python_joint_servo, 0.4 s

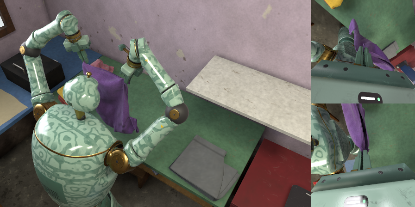R joints 152 30 -76 89 -83 128 -58, 364 -80 458, -4 35 -94, 100 4 -3, 3. L joints 164 42 -88 93 -92 143 45, 360 176 460, 7 -21 -98, 52 -82 21, 4. Torso joints 194. Base. Camera -346 -727 1296, 57 40 -72, 57 -82 0
right.servo_j([2.656, 0.532, -1.335, 1.553, -1.442, 2.243, -1.006])
right.gripper.move(0.003)
left.servo_j([2.857, 0.727, -1.543, 1.625, -1.612, 2.489, 0.791])
left.gripper.move(0.004)
torso.move(0.194)
base.move(0.000, 0.000, 0.000)

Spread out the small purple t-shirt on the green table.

right.gripper.move(0.005)
left.servo_j([2.855, 0.728, -1.541, 1.628, -1.611, 2.486, 0.795])
left.gripper.move(0.005)
